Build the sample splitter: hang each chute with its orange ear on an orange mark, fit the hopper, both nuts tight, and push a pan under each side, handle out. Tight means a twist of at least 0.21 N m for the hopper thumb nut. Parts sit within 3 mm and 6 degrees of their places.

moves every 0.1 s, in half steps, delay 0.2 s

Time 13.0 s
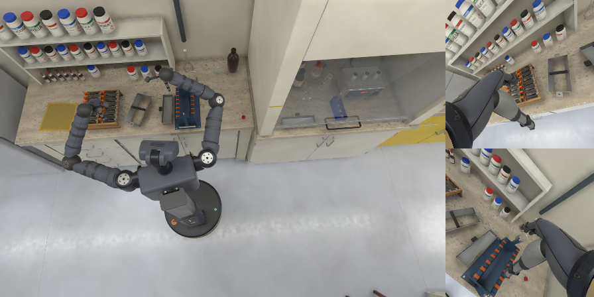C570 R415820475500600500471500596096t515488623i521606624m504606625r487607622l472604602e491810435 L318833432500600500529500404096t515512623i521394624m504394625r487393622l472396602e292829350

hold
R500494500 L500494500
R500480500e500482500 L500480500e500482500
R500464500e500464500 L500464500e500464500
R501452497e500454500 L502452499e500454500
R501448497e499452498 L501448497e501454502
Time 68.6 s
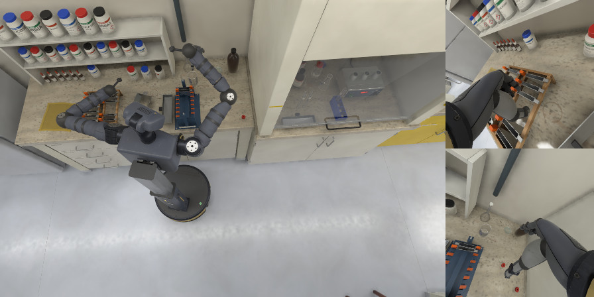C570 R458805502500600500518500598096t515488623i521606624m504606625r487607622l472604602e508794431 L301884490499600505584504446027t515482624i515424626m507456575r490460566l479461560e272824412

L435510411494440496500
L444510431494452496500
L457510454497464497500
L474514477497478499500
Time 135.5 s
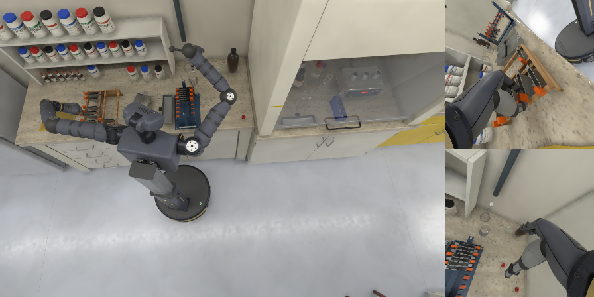C570 R458805502500600500518500598096t515488623i521606624m504606625r487607622l472604602e508794431 L247892460498597524400500492008t515470624i516439626m507456565r490459558l479459552e268810397

L518422505e501482469
L547442516
L579464528
L604478540
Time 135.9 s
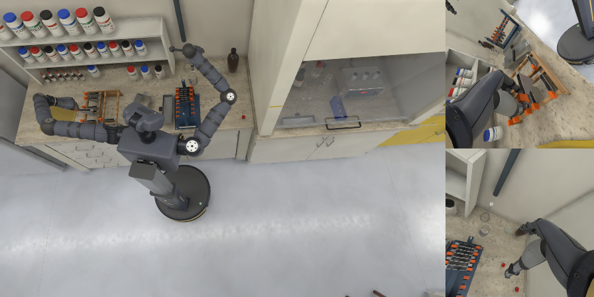C570 R458805502500600500518500598096t515488623i521606624m504606625r487607622l472604602e508794431 L248875460498597524400500492008t515470624i516439626m507456565r490458557l479459552e269804391

L616484548t502491498
L623488553
L623490553
L623490552
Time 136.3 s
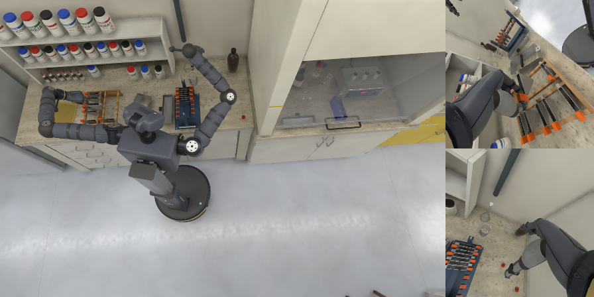C570 R458805502500600500518500598096t515488623i521606624m504606625r487607622l472604602e508794431 L265868467498597524400500492008t515470624i516439626m507456565r490458557l479459552e269801387

L622488550
L624488545
L624488540
L626488535
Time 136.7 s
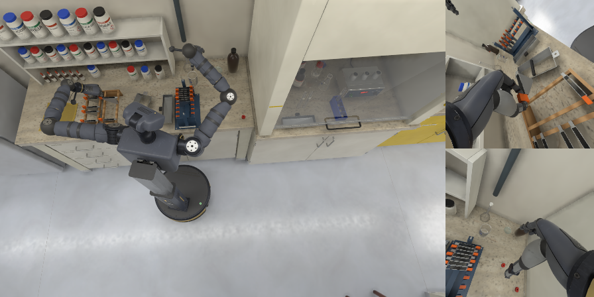C570 R458805502500600500518500598096t515488623i521606624m504606625r487607622l472604602e508794431 L291866478498597524400500492008t516470625i516439626m507456565r490458557l479459552e269804393

L625488528
L626488520
L627488512
L628488505
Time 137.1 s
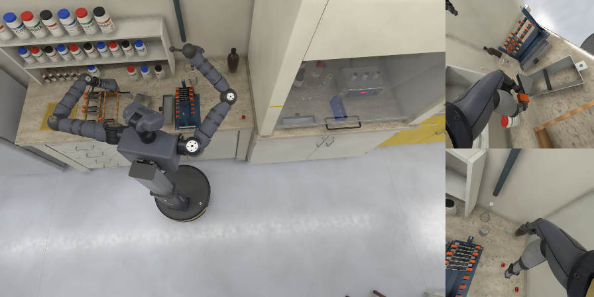C570 R458805502500600500518500598096t515488623i521606624m504606625r487607622l472604602e508794431 L318863487498597524400500492008t516470625i516439626m507456565r490458557l479459552e269815404

L627488499
L628488492
L629490485
L631490479
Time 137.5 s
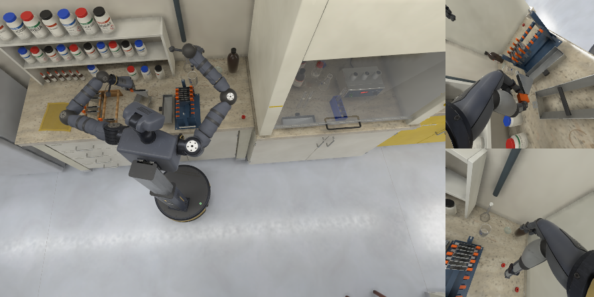C570 R458805502500600500518500598096t515488623i521606624m504606625r487607622l472604602e508794431 L348860489498597524400500492008t516470625i516439626m507456565r490458557l479459552e275828420

L630488476
L631488473
L630488471
L629488470
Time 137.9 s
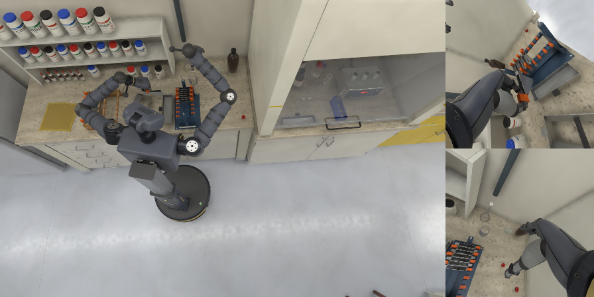C570 R458805502500600500518500598096t515488623i521606624m504606625r487607622l472604602e508794431 L376858485498597524400500492008t516470625i516439626m507456565r490458557l479459552e288838438

L622488473
L605490479
L583492484
L556496492
